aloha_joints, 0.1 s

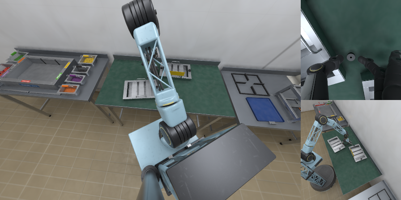R joints -2 46 -24 104 30 37 9, 693 -178 37, 0 1 -100, 66 -75 -1, 42, tips 0 -34 176, 30 119 162, 0 32 178, -30 123 159. Torso joints 551. Base. Camera 1 173 837, 46 -23 -86, -44 -90 0
[-0.037, 0.798, -0.418, 1.815, 0.517, 0.646, 0.157, 0.28, 0.000, -0.034, 0.176, 0.030, 0.119, 0.162, 0.000, 0.032, 0.178, -0.030, 0.123, 0.159, 0.551, 0.000, 0.000, 0.000]

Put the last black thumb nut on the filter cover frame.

[-0.028, 0.815, -0.407, 1.814, 0.524, 0.629, 0.150, 0.28, 0.000, -0.034, 0.176, 0.030, 0.124, 0.157, 0.000, 0.031, 0.178, -0.030, 0.125, 0.156, 0.551, 0.000, 0.000, 0.000]
